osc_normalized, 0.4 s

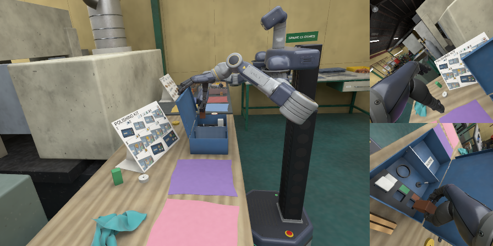R 474 -165 160, 27 -22 -94, 4 97 -22, 26, tips 16 25 124, 24 66 125, 7 67 125, -10 43 56, -22 42 51. L 460 330 372, 42 1 -91, -91 -1 -42, 96, tips 15 12 123, 21 -106 124, 4 -106 125, -13 -107 122, -28 -104 102. Base. Camera 310 1266 603, 19 -92 -35, -98 -18 -8

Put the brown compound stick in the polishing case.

[0.002, 0.006, -0.250, 0.000, 0.000, 0.000, 0.77, 0.000, 0.000, 0.000, 0.000, 0.000, 0.000, 0.000, 0.000, 0.000, 0.000, 0.000, 0.000, 0.000, 0.000, 0.000, -0.004, 0.000, 0.001, 0.000, 0.000, 0.000, -1.00, 0.000, 0.000, 0.000, 0.000, 0.000, 0.000, 0.000, 0.000, 0.000, 0.000, 0.000, 0.000, 0.000, 0.000, 0.000, 0.000, 0.000, 0.000]
